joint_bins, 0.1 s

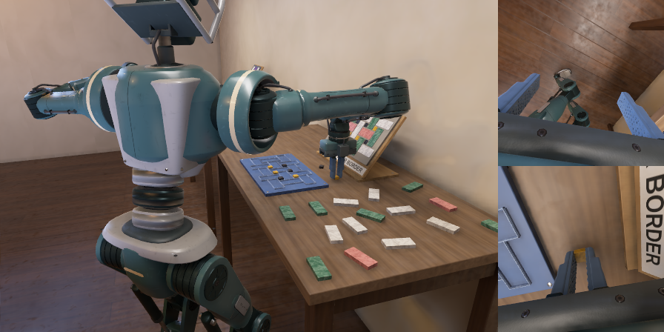R joints 95 52 -113 94 -88 71 -3, 483 -288 23, 0 0 -100, 69 -72 0, 15. L joints 133 100 -119 127 -88 104 -90, 293 411 152, 0 0 -100, 86 -50 0, 110. Torso joints 400. Base. Camera -614 -585 485, 81 47 -36, 49 -87 -3

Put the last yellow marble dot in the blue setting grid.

130 123 130 128 130 131 133 0 128 128 128 128 128 128 128 255 128 128 128 128
